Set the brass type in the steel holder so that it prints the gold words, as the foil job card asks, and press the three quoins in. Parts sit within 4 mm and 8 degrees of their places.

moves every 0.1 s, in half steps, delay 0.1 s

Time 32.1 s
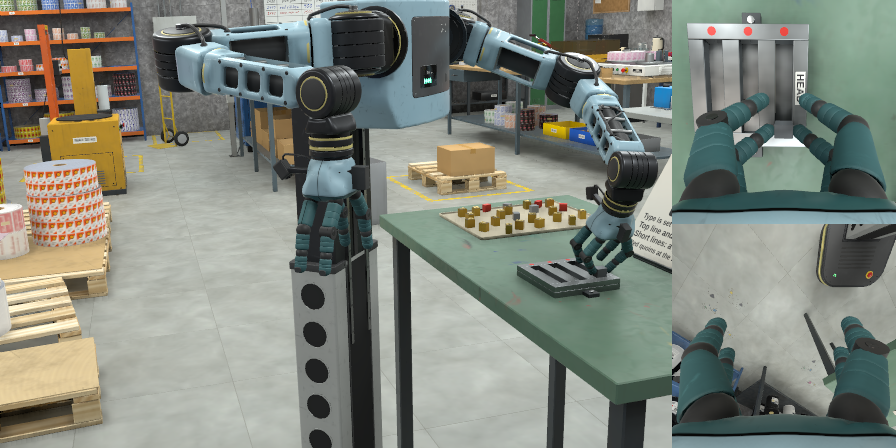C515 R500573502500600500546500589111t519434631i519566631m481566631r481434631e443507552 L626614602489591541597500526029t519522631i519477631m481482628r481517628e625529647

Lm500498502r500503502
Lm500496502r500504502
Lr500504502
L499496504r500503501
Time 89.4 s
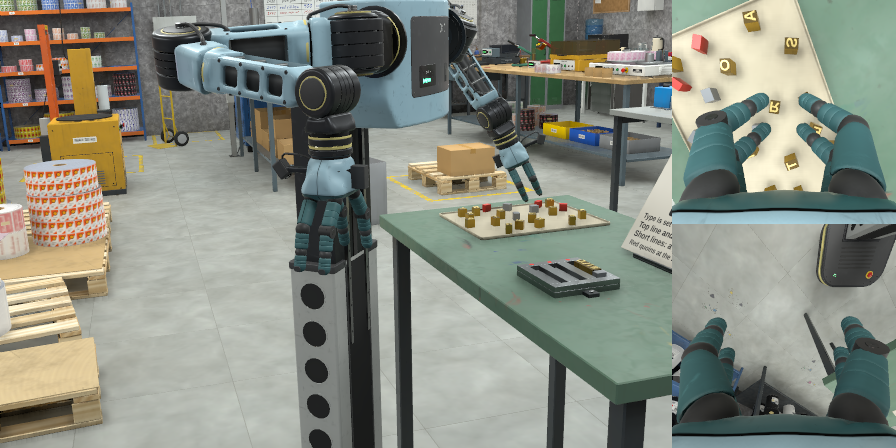C515 R500573502500600500546500589111t519434631i519566631m481566631r481434631e443507552 L622604721542591495490500401029t519522631i519477631m481477631r481522631e560490737

hold
hold
hold
L500500500
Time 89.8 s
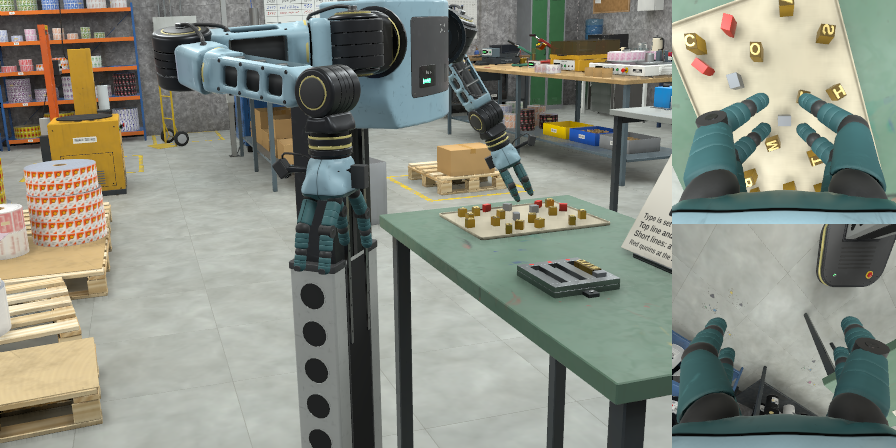C515 R500573502500600500546500589111t519434631i519566631m481566631r481434631e443507552 L620606730543590497494499400029t519522631i519477631m481477631r481522631e559490737

hold
L500504500
L503522497502500501500
L506542494
L508552494
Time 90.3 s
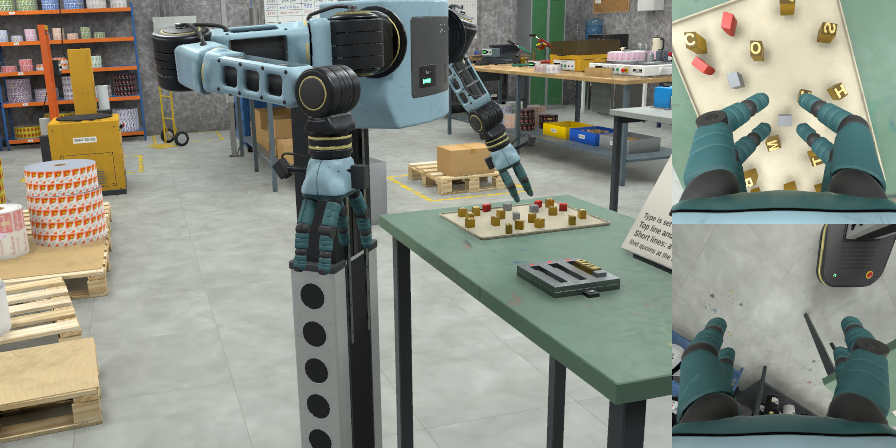C515 R500573502500600500546500589111t519434631i519566631m481566631r481434631e443507552 L620607730542591497494500400029t519522631i519477631m481477631r481522631e559491737

L506554495
L503544499
L500534500
L501520498
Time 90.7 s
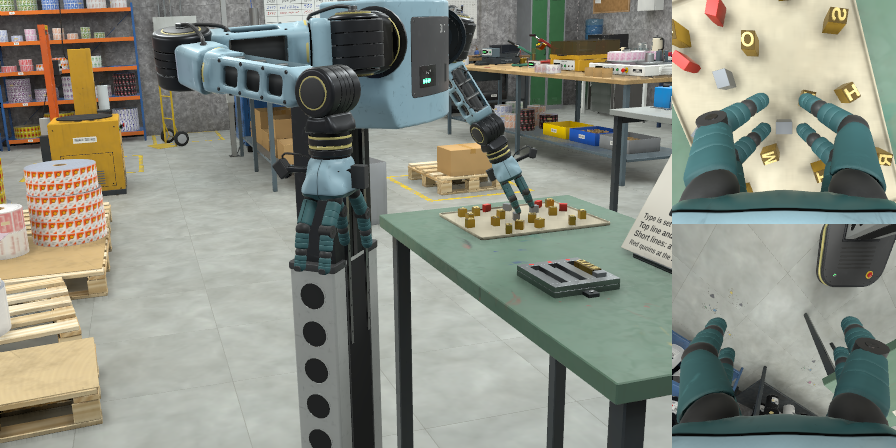C515 R500573502500600500546500589111t519434631i519566631m481566631r481434631e443507552 L620615730542591498494500400029t519522631i519477631m481477631r481522631e560499739

hold
hold
Lt500496500i500505500m500505500r500496500
hold
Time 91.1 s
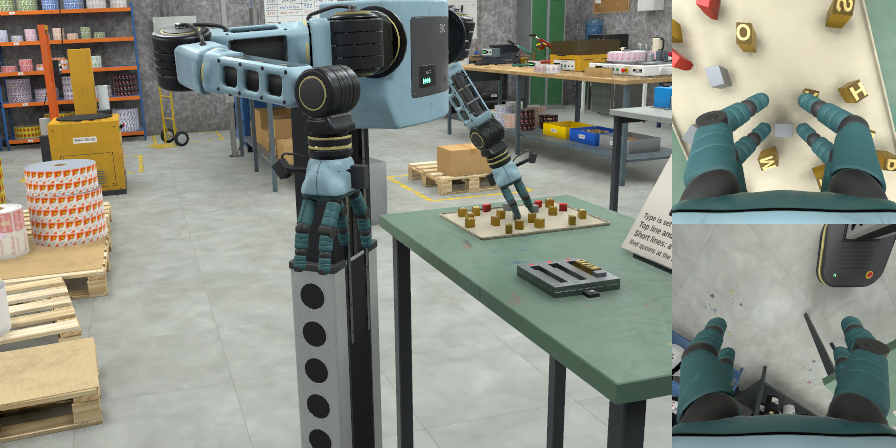C515 R500573502500600500546500589111t519434631i519566631m481566631r481434631e443507552 L620617729542590498494500400028t519522631i519477631m481477631r481522631e560502739

Lt500496501i500505500m500505500r500495500
Lt500499501i500502500m500502500r500498500
Lt500494498i500512496m500512496r500489496
Lt499487494i500523490m500524489r500477490
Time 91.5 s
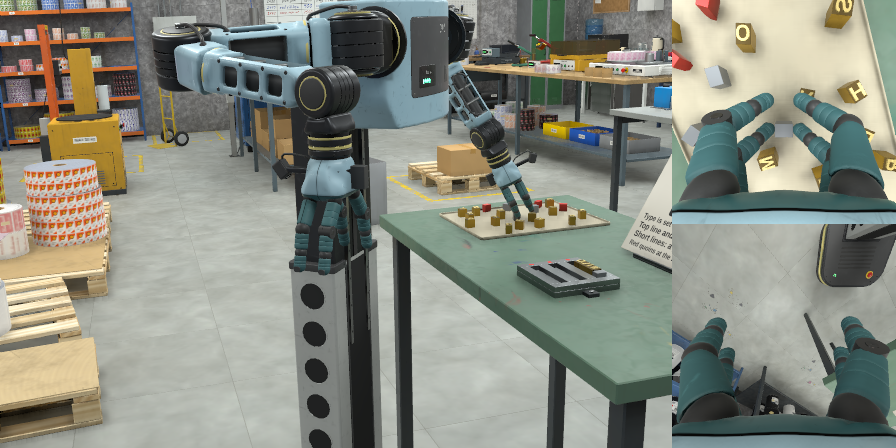C515 R500573502500600500546500589111t519434631i519566631m481566631r481434631e443507552 L620617729543590497494500400018t519517631i519482631m481482631r481518631e560502739

Lt499483492i500527486m500529485r500472486
Lt500490496i500516492m500525488r500475489
Lt500508504i500488505m500499501r500499501
Li500487505
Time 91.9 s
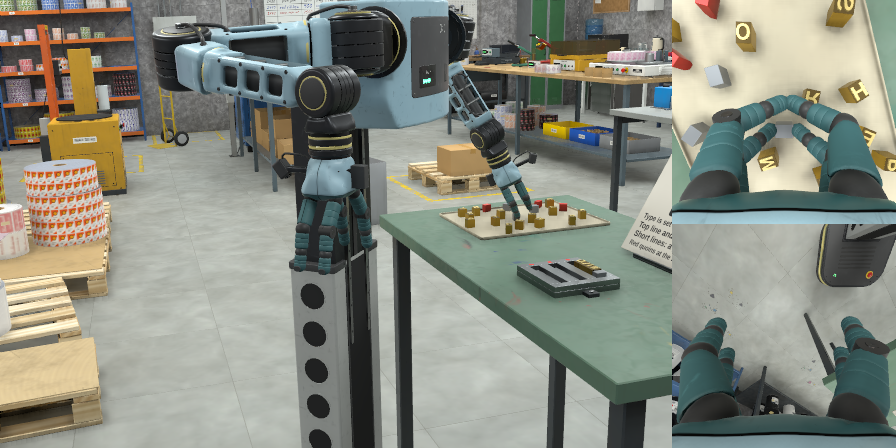C515 R500573502500600500546500589111t519434631i519566631m481566631r481434631e443507552 L620617729542591498494500400000t518508627i519497626m481485630r481516630e560502739

Lt500507503r500499501
Lm500501500r500498500
Li500498501m500502500r500497500
hold
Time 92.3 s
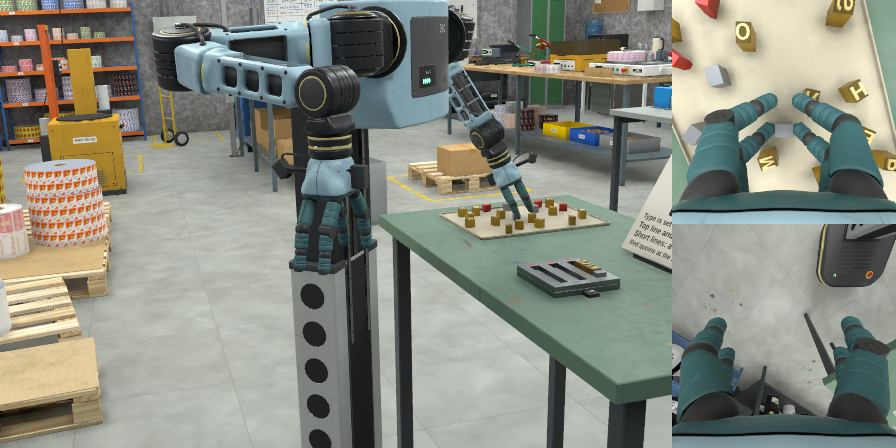C515 R500573502500600500546500589111t519434631i519566631m481566631r481434631e443507552 L620617729542591498494500400015t519516631i519485630m481483632r481518632e560502739

Lr500496499
Lm500503499
L503502499
Lm500504499r500496499
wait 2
L501488498r500495498
L501476498m500505498
L501456498
L503444490500502500500r500495498
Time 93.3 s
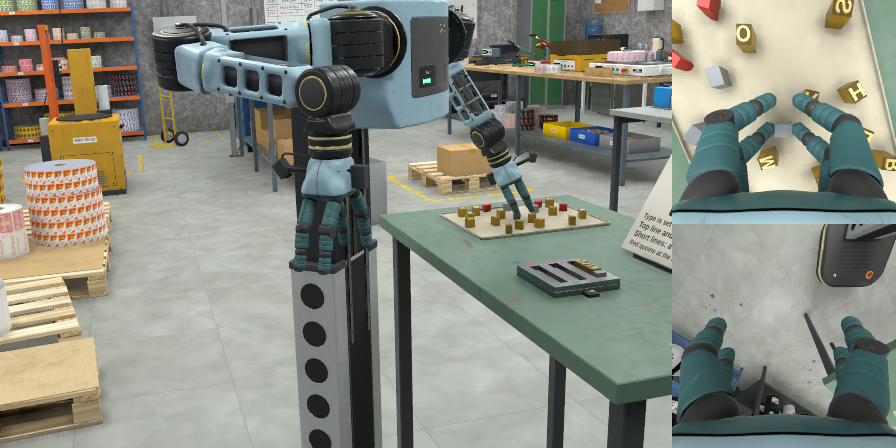C515 R500573502500600500546500589111t519434631i519566631m481566631r481434631e443507552 L621616729542591498494500400015t519516631i519484631m481483632r481516632e560501739

L512444449502516501500
L522450402504532499500m500506498
L530464363504546499500
L533474341504552499500r500494498e558504501
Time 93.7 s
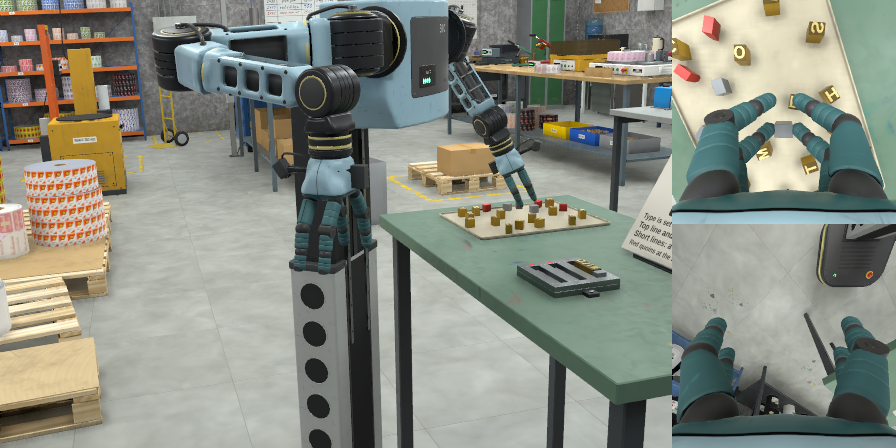C515 R500573502500600500546500589111t519434631i519566631m481566631r481434631e443507552 L622608724542591496487501401015t519516631i519484631m481483631r481517631e561493738

L532482332504556499500m500507498
L528486329503558497500
L522490329503558497500
L516492329503558497500m500507498
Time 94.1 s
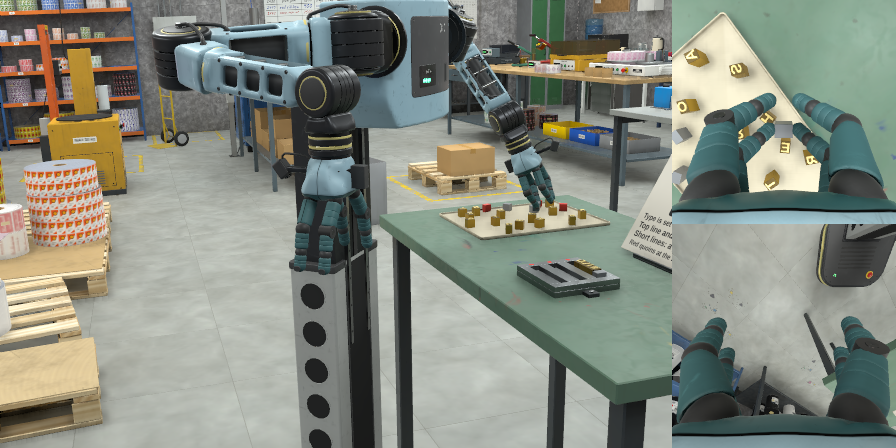C515 R500573502500600500546500589111t519434631i519566631m481566631r481434631e443506552 L627605698540591487460504409015t519516631i519485631m481483631r481517631e571495738

L507494328503558497500r500493498
L502496327503558497500
L495498329503558497500m500508497
L489500327502558494500
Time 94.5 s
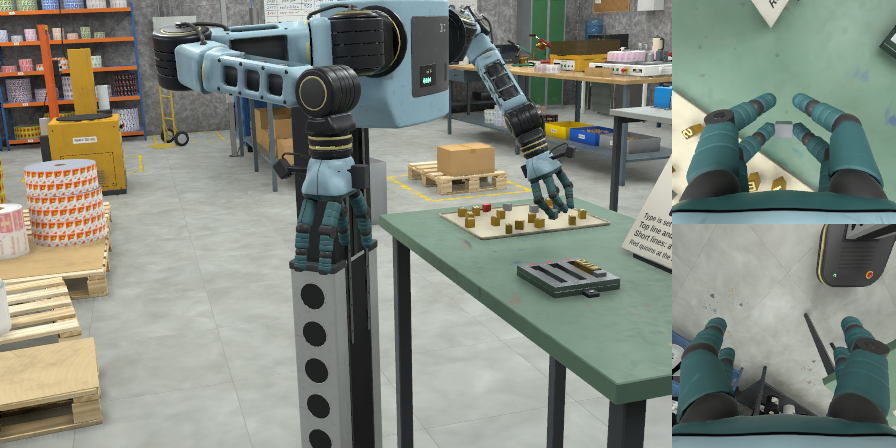C515 R500573502500600500546500589111t519434631i519566631m481566631r481434631e443506552 L629604671535591477433507426015t519516631i519485631m481483631r481517631e587503735

L482502329502558494500
L478506330502556494500r500492497
L471508330501556496500e613560393
L468512335501554496500m500508498e602558381
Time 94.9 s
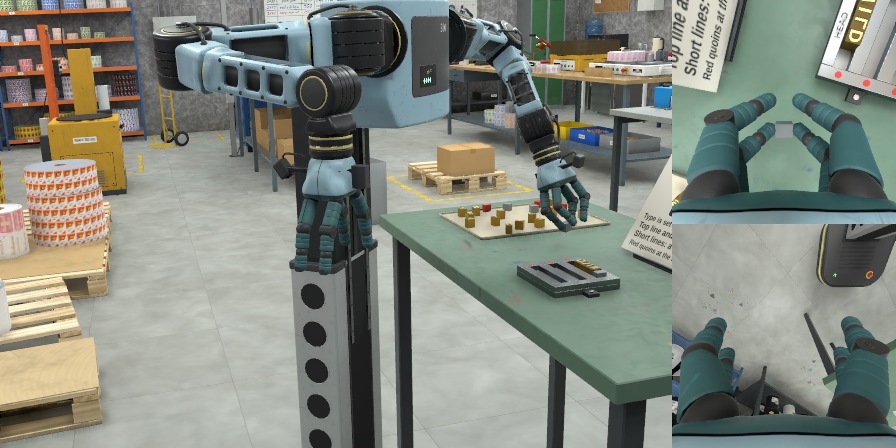C515 R500573502500600500546500589111t519434631i519566631m481566631r481434631e443506552 L628604647530590469416510447015t519516631i519485631m481484631r481517631e606513725

L471516357501542496500e584548384
L475518385r500491497e561542400
L483514426m500509497e536530432
L491508462498504499500e518516464
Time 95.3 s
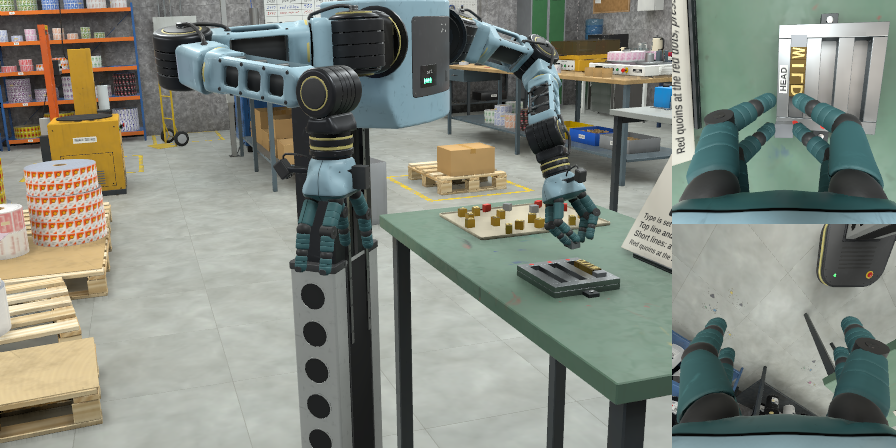C515 R500573502500600500546500589111t519434631i519566631m481566631r481434631e443506552 L623607620523590463405513472015t519516631i519485631m481484631r481516631e621521707

hold
L498500499
hold
hold
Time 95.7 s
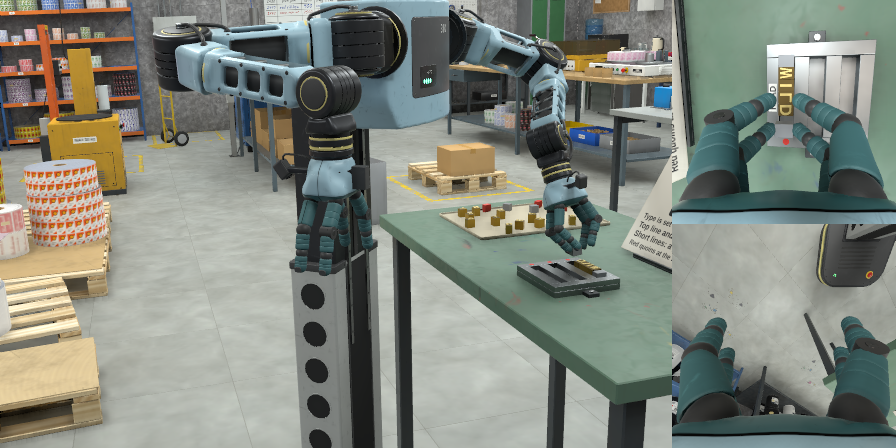C515 R500573502500600500546500589111t519434631i519566631m481566631r481434631e443507552 L622608615522590462404513474015t519516631i519485631m481484631r481516631e623523702

Lm500510497r500490497
hold
hold
L497498503m500510496
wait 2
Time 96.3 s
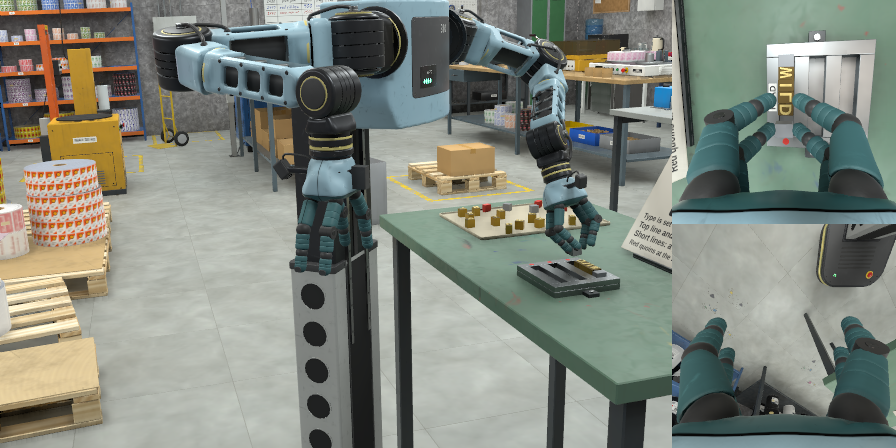C515 R500573502500600500546500589111t519434631i519566631m481566631r481434631e443507552 L622608615522590462404513474015t519516631i519485631m481484632r481516631e623523702

Lr500489496
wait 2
L499502502m500510496
L502506501
L502510501r500488496
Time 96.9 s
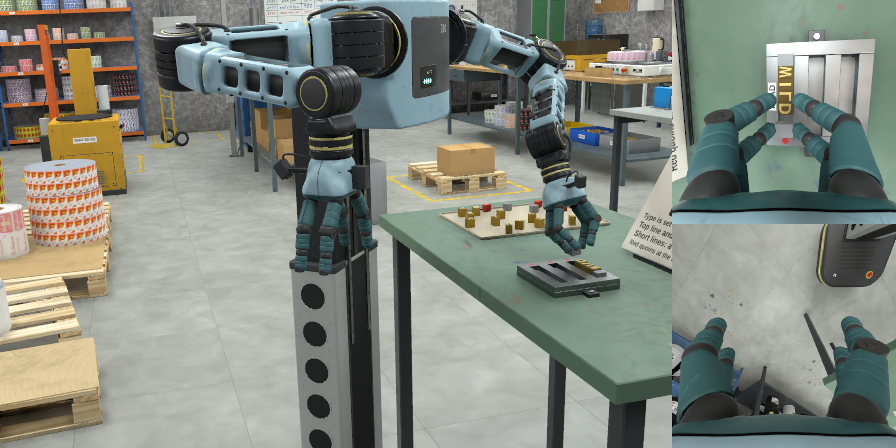C515 R500573502500600500546500589111t519434631i519566631m481566631r481434631e443507552 L622608615522590462404513474015t519516631i519485631m481484631r481517631e623523703

L503512499
L503514499
L500514500m500511496
L500514500r500488495
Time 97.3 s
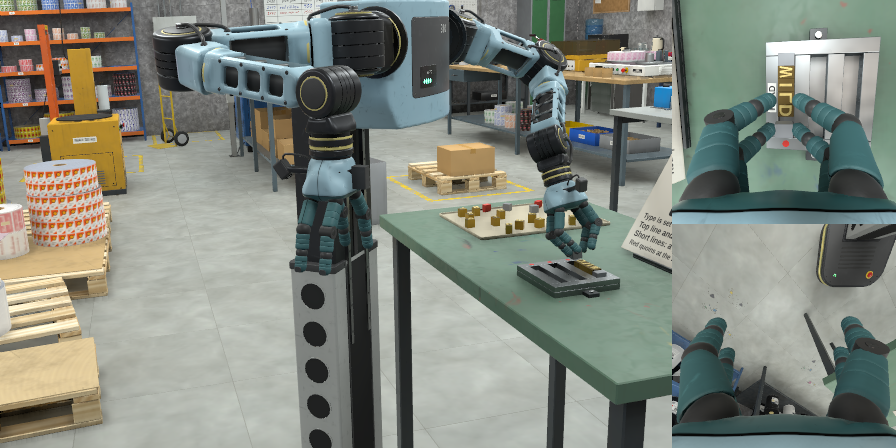C515 R500573502500600500546500589111t519434631i519566631m481566631r481434631e443507552 L622610615522590462404513474015t519516631i519485631m481484631r481516631e623524702

L497514501
L497512501
L497510501
L496506501
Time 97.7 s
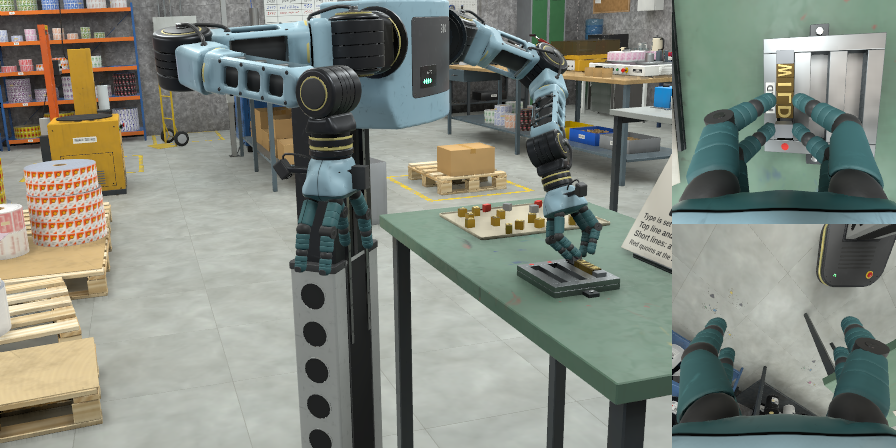C515 R500573502500600500546500589111t519434631i519566631m481566631r481434631e443507552 L622612615522590462404513474015t519516631i519485631m481484631r481516631e623526701

L496504499499500504500
L498504499497500510500m500512496
L504506499495500515500
L507506498494500519500
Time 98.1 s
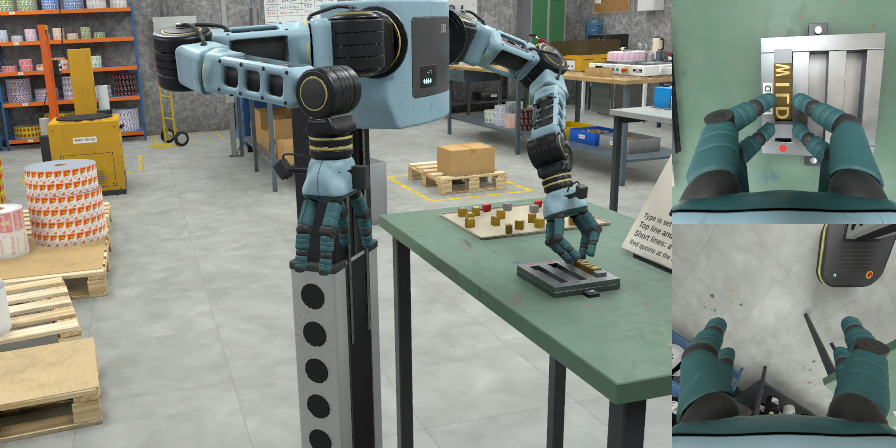C515 R500573502500600500546500589111t519434631i519566631m481566631r481434631e443507552 L622613615520590462404510474015t519516631i519485631m481483631r481516631e623526701

L508504496495500517500
L506500495496500511500
Lm500513495
hold
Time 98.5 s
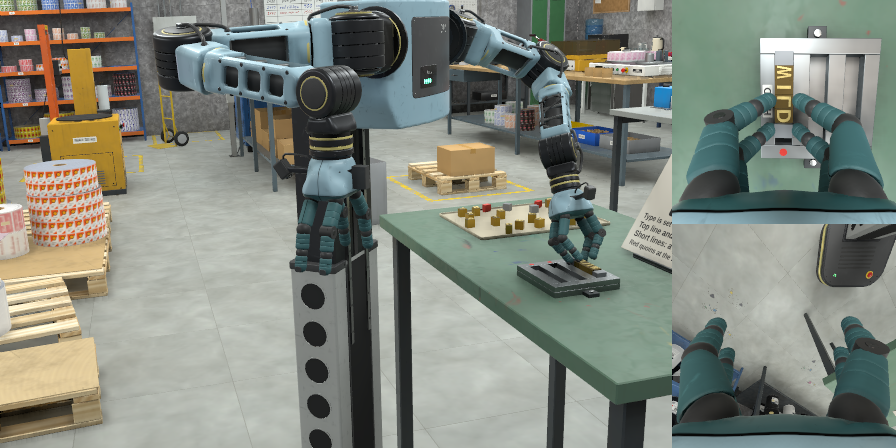C515 R500573502500600500546500589111t519434631i519566631m481566631r481434631e443507552 L623614614512591459403501474015t519516631i519485631m481483631r481516631e623525701

Lr500488496
L499500502
hold
Lt500507500i500493500m500506496r500495496
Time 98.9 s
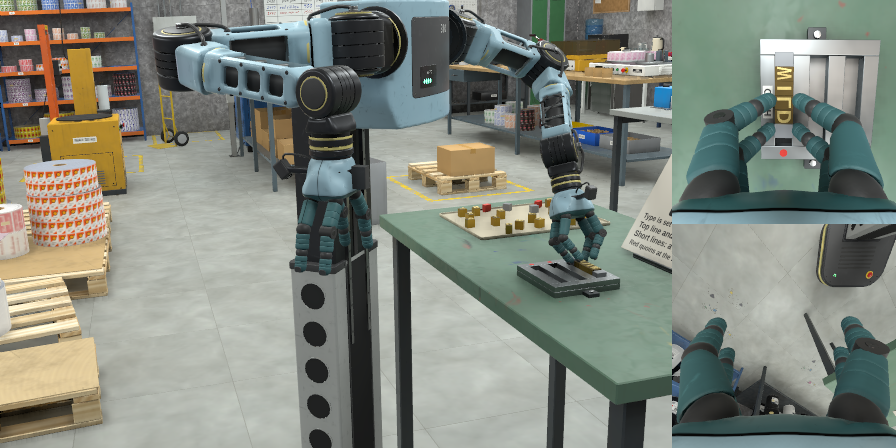C515 R500573502500600500546500589111t519434631i519566631m481566631r481434631e443507552 L623614614512591459403501474015t519516631i519485631m481484631r481516631e623524701

Lm500504496r500496496
Lt500505500m500503497r500497497
Lm500502498r500498498
Lm500502499r500499499
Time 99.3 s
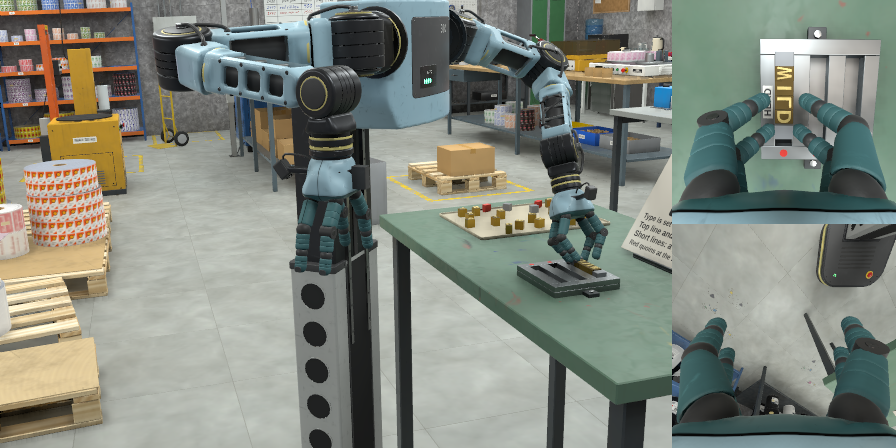C515 R500573502500600500546500589111t519434631i519566631m481566631r481434631e443507552 L623614614512591459403501474028t519522631i519478631m481483629r481517629e623524701

Lm500501499r500500499
Lm500499500r500501500
hold
Lm500498501r500502501
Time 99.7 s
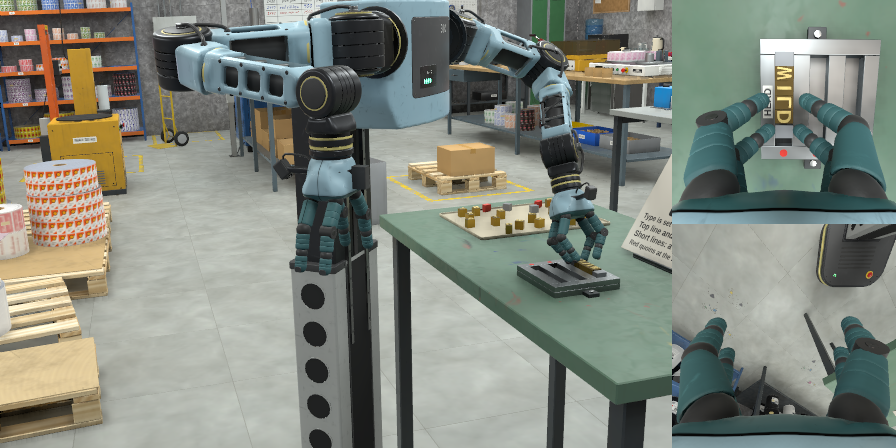C515 R500573502500600500546500589111t519434631i519566631m481566631r481434631e443507552 L623614614512591459403501474029t519522631i519478631m481482629r481518629e623524701

Lm500496502r500504502
Lm500496502
L499494502
L499486502
L499472502m500499500
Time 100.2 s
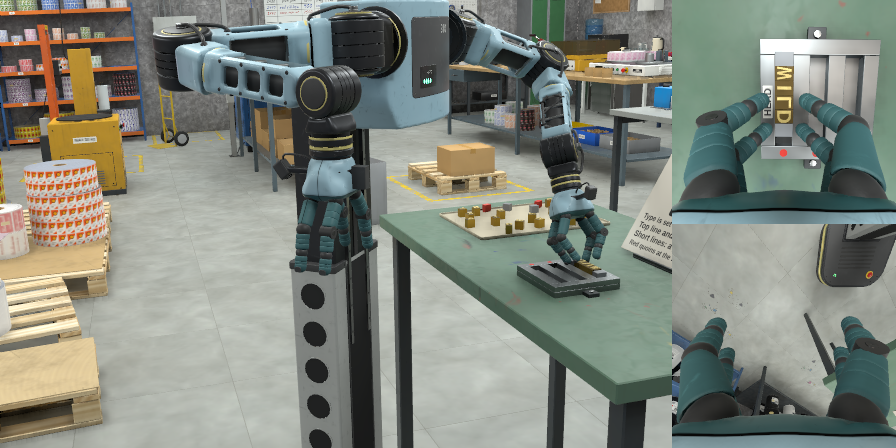C515 R500573502500600500546500589111t519434631i519566631m481566631r481434631e443507552 L623614614512591459403501474029t519522631i519478631m481479631r481522631e623524701

L499454502m500499500
L499446525500498500500e490466531
L494450572500496500500
L493460617500492500500
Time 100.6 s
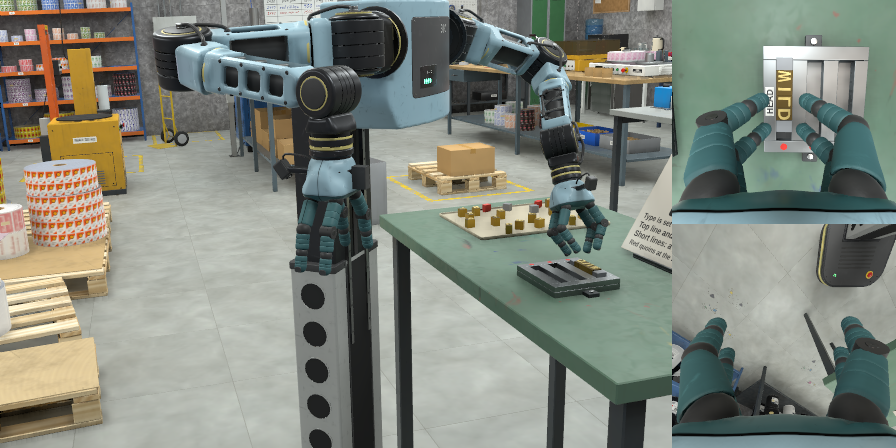C515 R500573502500600500546500589111t519434631i519566631m481566631r481434631e443507552 L623608614512591459404501474029t519523631i519478631m481478631r481522631e623522703

L489472650499490502500
L486480665499490502500
L485486669499490502500
L484490671500490500500
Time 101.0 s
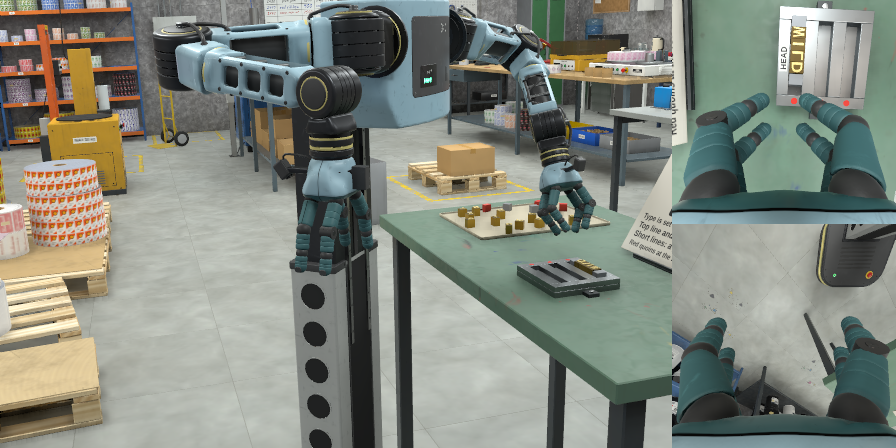C515 R500573502500600500546500589111t519434631i519566631m481566631r481434631e443506551 L622603634513590459405500469029t519523631i519478631m481478631r481522631e610513722

L485492669502490501500e343436579
L483494669502490501500e352426557
L481496668500488500500
L479498669500488500500
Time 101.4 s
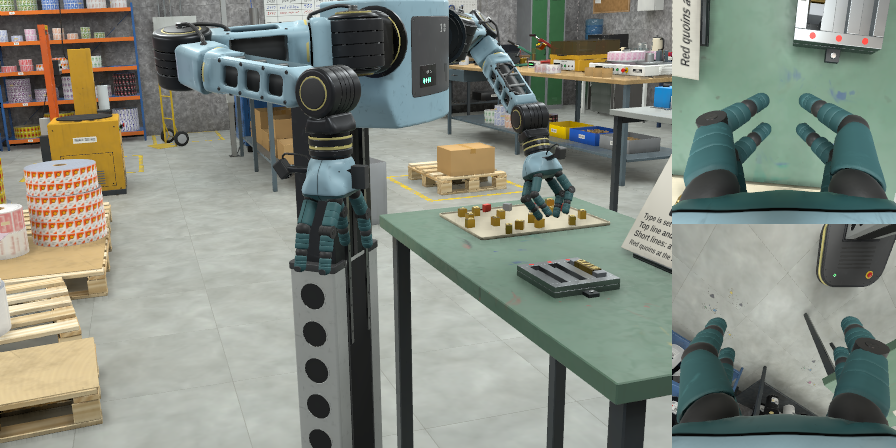C515 R500573502500600500546500589111t519434631i519566631m481566631r481434631e443506552 L619601661515591460407500465029t519523631i519478631m481478631r481522631e586503736

L480500672502488501500e420416502
L481500674503490499500e406446500
L482500672503490499500e382484501
L477500669501490498500
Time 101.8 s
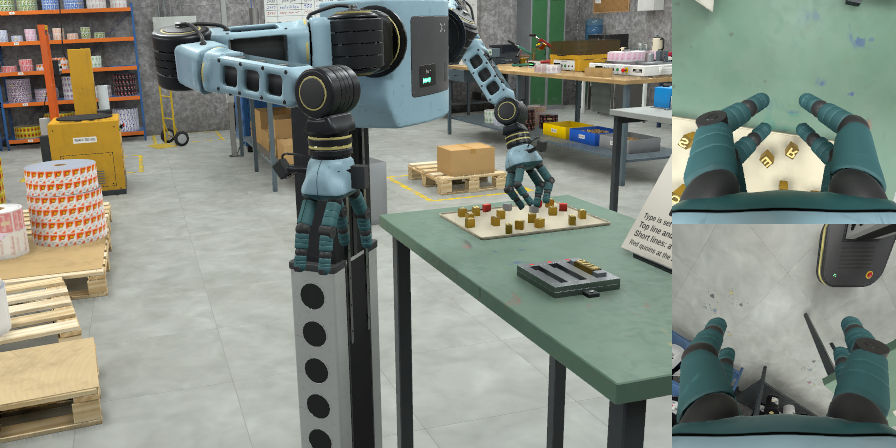C515 R500573502500600500546500589111t519434631i519566631m481566631r481434631e443506552 L616601688517591462409500459029t519523631i519478631m481478631r481522631e571490737

L470502663498490499500
L466504661498490499500
L466508661498490499500e435530492
L466510661500490500500e456534495
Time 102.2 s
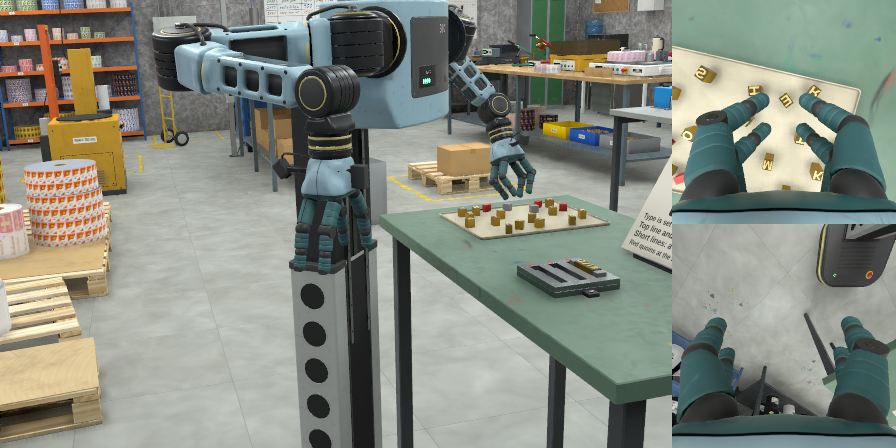C515 R500573502500600500546500589111t519434631i519566631m481566631r481434631e443507552 L612602715520591463412500453029t519523631i519478631m481478631r481522631e552494737

L466512661500490500500e477540499
Re499504502 L468516651
L472520630
L478520596502498501500
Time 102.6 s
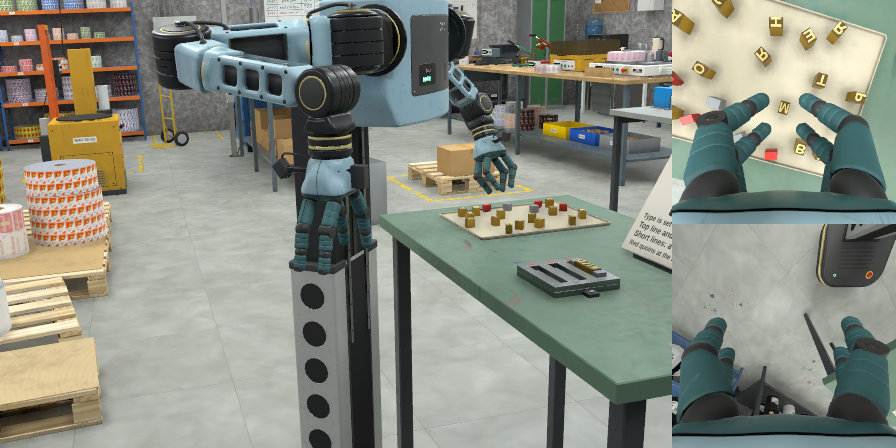C515 R500573502500600500546500589111t519434631i519566631m481566631r481434631e443506551 L606603740522590463414500449029t519523631i519478631m481478631r481522631e546500736

L488512557
hold
hold
hold
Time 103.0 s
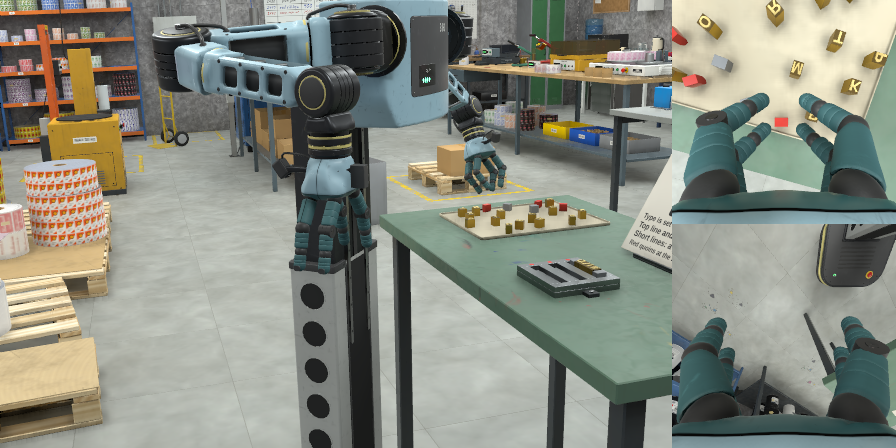C515 R500573502500600500546500589111t519434631i519566631m481566631r481434631e443507552 L603606752522590463415500448029t519523631i519478631m481478631r481522631e546505737

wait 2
L503500499
hold
L505500497
L506500495
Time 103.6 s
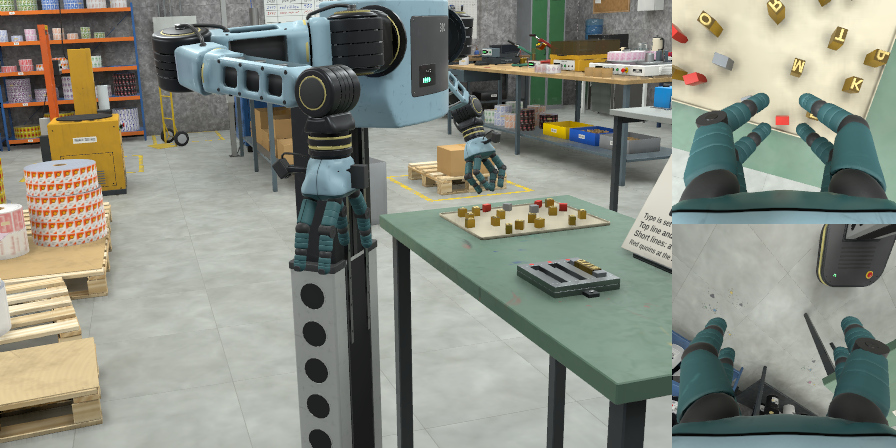C515 R500573502500600500546500589111t519434631i519566631m481566631r481434631e443507552 L603606753522590464415500448029t519523631i519478631m481478631r481522631e547505737

hold
hold
L501500498
hold
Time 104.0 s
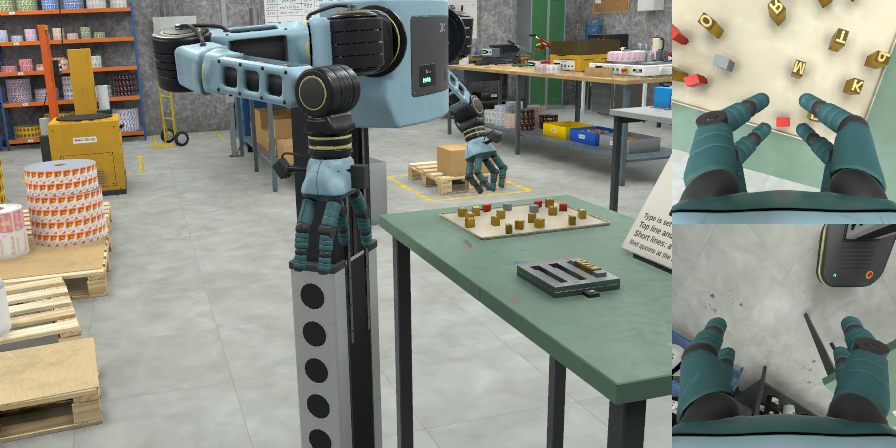C515 R500573502500600500546500589111t519434631i519566631m481566631r481434631e443507552 L603606752522591464415500448029t519523631i519478631m481478631r481522631e547505737

hold
L503520499
L504540499503500499500
L504554499
L503554499
L503544499
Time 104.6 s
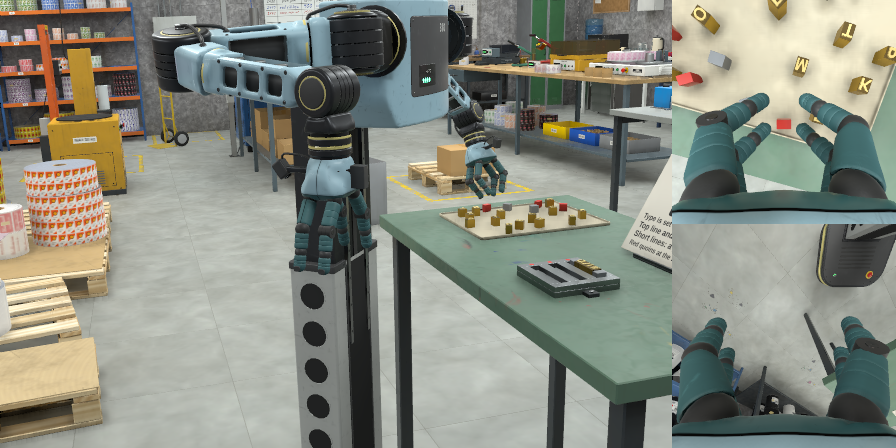C515 R500573502500600500546500589111t519434631i519566631m481566631r481434631e443507552 L604611752523591464415501448029t519523631i519478631m481478631r481522631e548509737

L501532498
L501520498
L501510498
hold
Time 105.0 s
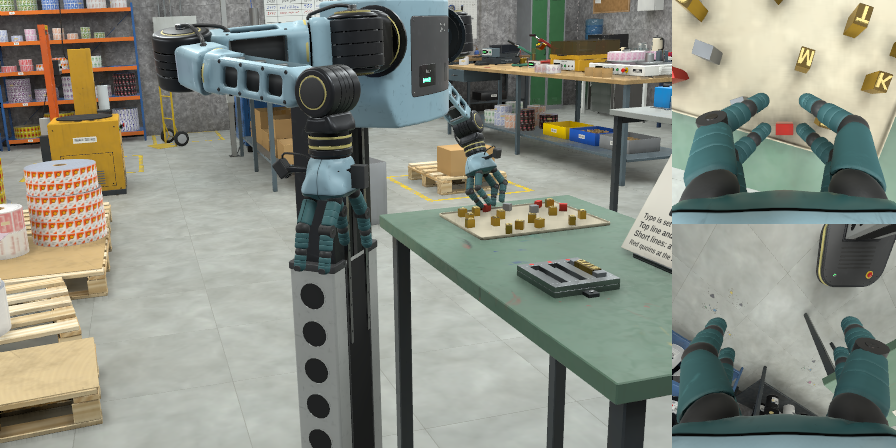C515 R500573502500600500546500589111t519434631i519566631m481566631r481434631e443507552 L604617752523591464415501448029t519523631i519478631m481478631r481522631e550513737

Lt500495500i500505500m500505500r500495500
hold
Lt500495500m500505500r500495500
Lt500499500i500501500m500502500r500499500
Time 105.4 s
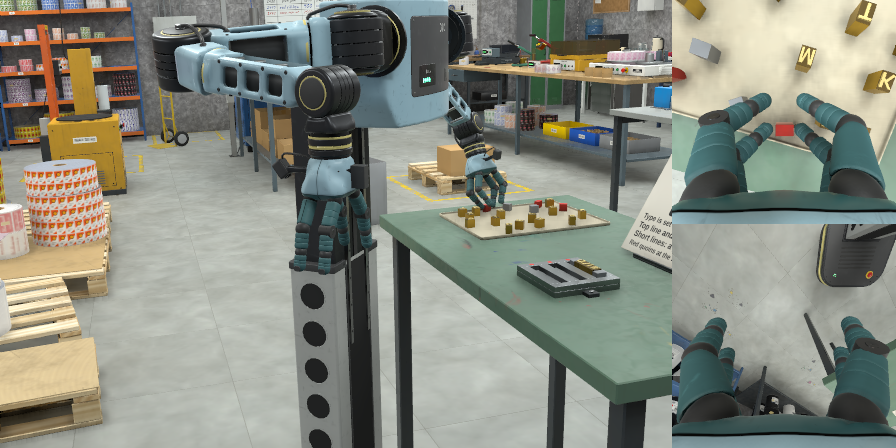C515 R500573502500600500546500589111t519434631i519566631m481566631r481434631e443507552 L604617752523591465415501448022t519519631i519481631m481481631r481519631e550514737

Lt500494498i500510497m500510497r500490497
Lt500488495i500519492m500519492r500481492
Lt500485493i500523489m500524488r500476488
Lt500491496i500514493m500521490r500479490
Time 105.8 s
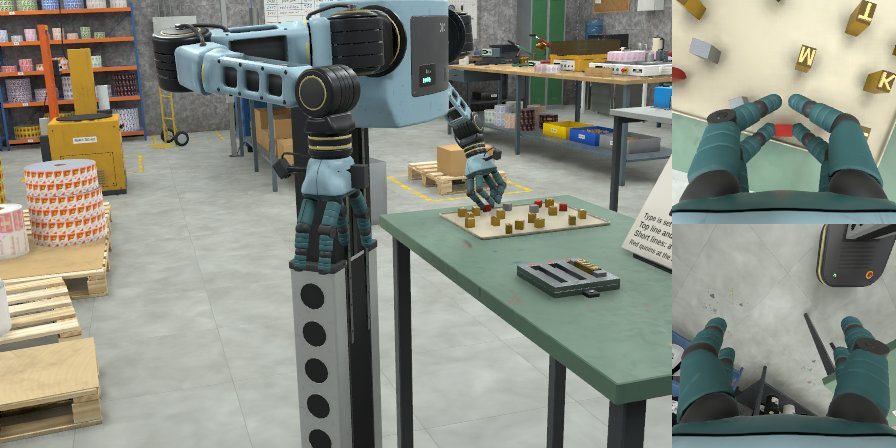C515 R500573502500600500546500589111t519434631i519566631m481566631r481434631e443507552 L604617752523591465415501448000t519509628i519494627m481484631r481516630e550514737

Lt500508504i500489506m500500501r500500501
Li500488506
hold
Lm500502500
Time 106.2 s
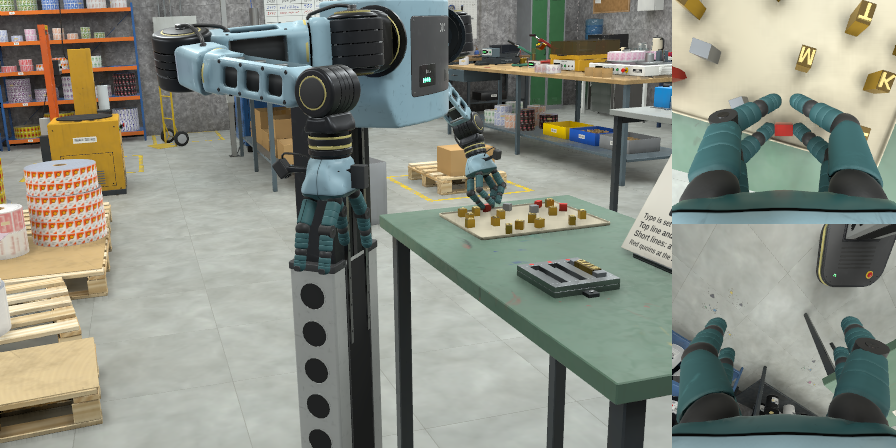C515 R500573502500600500546500589111t519434631i519566631m481566631r481434631e443507552 L604617752523591465415501448007t519513630i519490630m481483631r481517631e550514737

Lr500498500
Li500499500m500503500
Lm500503499r500497499
hold
Lm500504499
L501500498m500504499r500497499
L499500497r500496499
Lm500504498
Lm500505498
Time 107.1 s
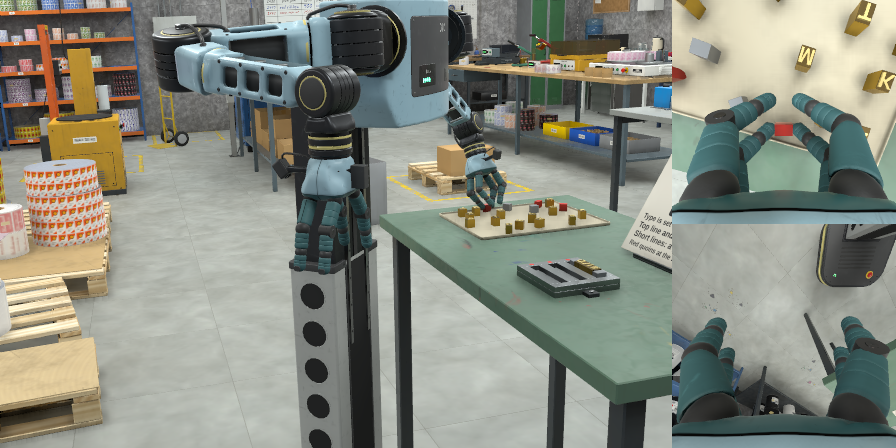C515 R500573502500600500546500589111t519434631i519566631m481566631r481434631e443507552 L604617752523591465415501448015t519516631i519484631m481483632r481517632e550514737

hold
Lr500495499
hold
Lm500505498r500495498
L501494498m500506498
L503482499r500495498
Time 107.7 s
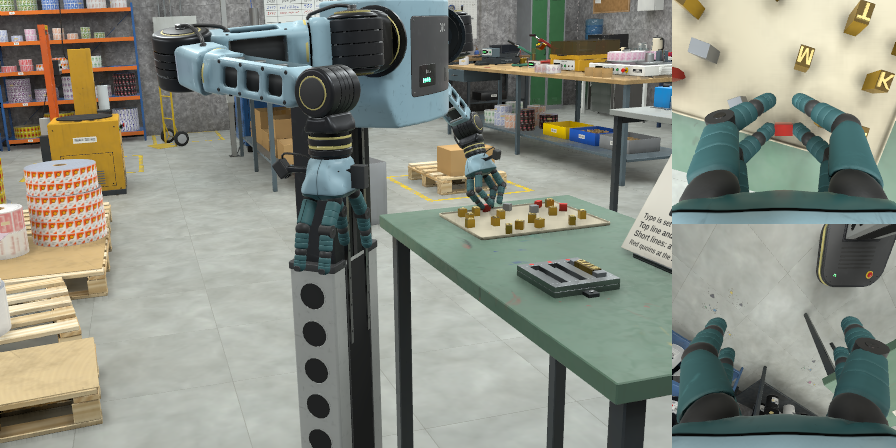C515 R500573502500600500546500589111t519434631i519566631m481566631r481434631e443507552 L603617752523591465415501448015t519516631i519484631m481483631r481517632e550514737

L503466499
L501448498r500494498
L506442473500502500500m500507498e489446503
L520448429500504500500
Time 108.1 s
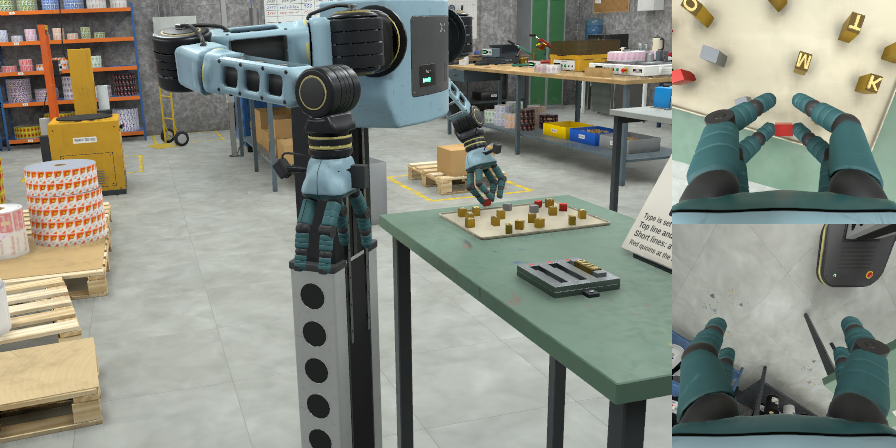C515 R500573502500600500546500589111t519434631i519566631m481566631r481434631e443507552 L604612752523591465415501448015t519516631i519484631m481483631r481517631e549510737

L534460385501508498500
L543470356501510496500
L545478342501510496500m500507498r500493498
L542484337501510496500
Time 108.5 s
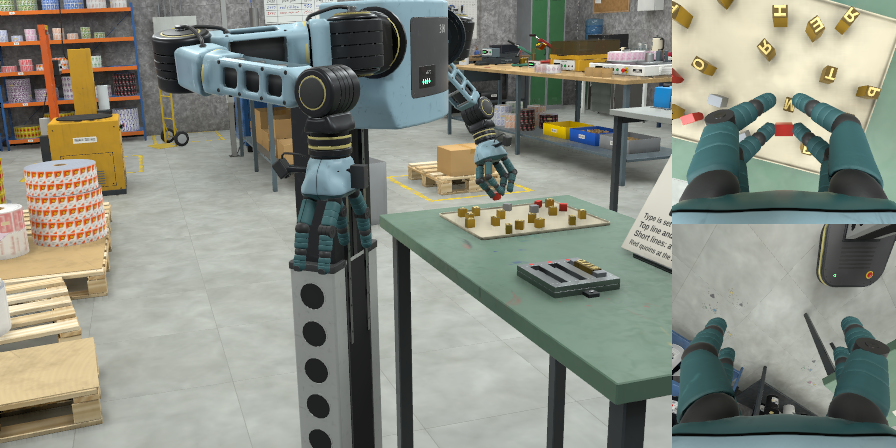C515 R500573502500600500546500589111t519434631i519566631m481566631r481434631e443508552 L609606736522591465413502451015t519516631i519484631m481484631r481517631e548500737

L540488337499510496500
L539490336499512496500m500508498
L532494349499510496500
L525496374499508496500
